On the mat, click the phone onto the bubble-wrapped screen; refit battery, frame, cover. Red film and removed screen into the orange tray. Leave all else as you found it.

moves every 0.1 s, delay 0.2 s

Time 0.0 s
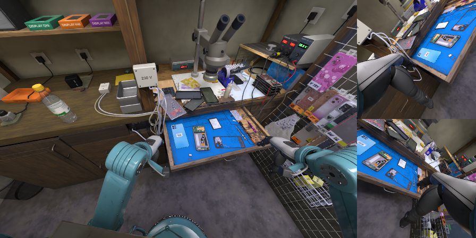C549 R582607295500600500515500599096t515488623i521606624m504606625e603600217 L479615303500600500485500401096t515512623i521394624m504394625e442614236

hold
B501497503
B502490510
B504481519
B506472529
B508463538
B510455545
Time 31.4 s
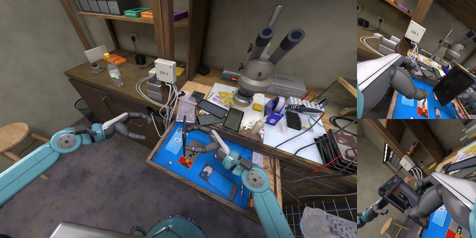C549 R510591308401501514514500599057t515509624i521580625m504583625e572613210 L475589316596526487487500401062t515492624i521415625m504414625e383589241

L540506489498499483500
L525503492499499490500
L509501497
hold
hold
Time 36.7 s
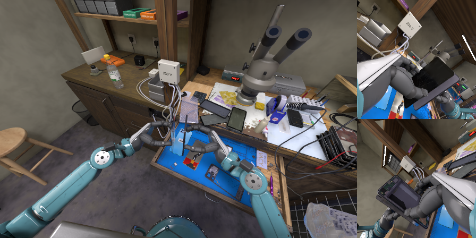C549 R510591308401500515515500599057t514510624i521580625m504583626e572613209 L493591311599501486486500401053t514489625i521422625m504418625e397601238

B502541481
B502545479
B502549477
B502552475
B503555474
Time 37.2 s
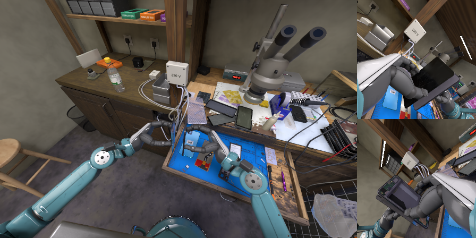C549 R510591308401499515515500599057t514510624i521580625m504583626e572613209 L493591311599501486486500401053t514489625i521422625m504418625e396601238

B503558472
B503560471
B503563470
B504565469
B504567468
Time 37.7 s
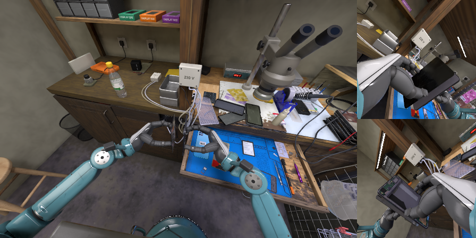C549 R510591308401499515515500599057t514510624i521580625m504583626e572613210 L493591311599501486486500401053t514489625i521422625m504418625e396601238

B504569467
B504571467
B504572466
B504572466
B504572465
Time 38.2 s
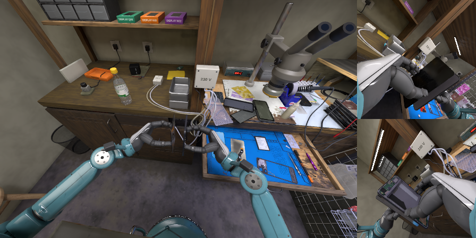C549 R510591308401500515515500599057t514510624i521580625m504583626e572613209 L493591311599501486486500401053t514489625i521422625m504418625e397601238

B504572465
B504573465
B504573466
B504572466
B504570466
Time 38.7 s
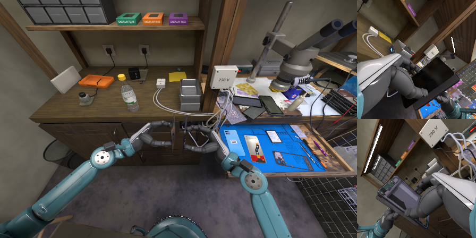C549 R510591308401500515515500599057t514510624i521580625m504583626e572613209 L493591311599501486486500401053t514488625i521422625m504418625e397601238

B504569467
B503568468
B503566469
B503564470
B504561471
